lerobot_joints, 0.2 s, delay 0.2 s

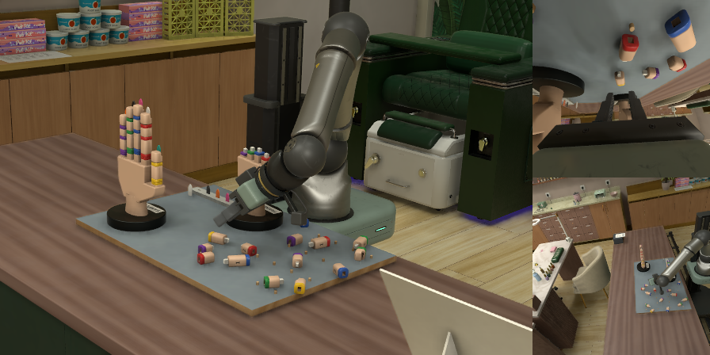R joints 36 31 -21 96 -36 75 -56, 216 -468 72, -70 -22 -68, 28 -96 1, 27. Torso joints 318. Base. Camera 1429 -1541 670, -68 66 -30, 69 72 3
{"j1.pos": 36.2, "j2.pos": 31.0, "j3.pos": -20.7, "j4.pos": 95.7, "j5.pos": -35.7, "j6.pos": 74.9, "j7.pos": -56.1, "grip.pos": 24, "t1.pos": 318.4, "forward.pos": 0.0, "left.pos": 0.0, "turn_left.pos": 0.0}

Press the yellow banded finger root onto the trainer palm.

{"j1.pos": 35.4, "j2.pos": 33.6, "j3.pos": -20.9, "j4.pos": 96.2, "j5.pos": -37.0, "j6.pos": 74.2, "j7.pos": -54.2, "grip.pos": 24, "t1.pos": 318.4, "forward.pos": -0.2, "left.pos": 0.0, "turn_left.pos": 0.0}
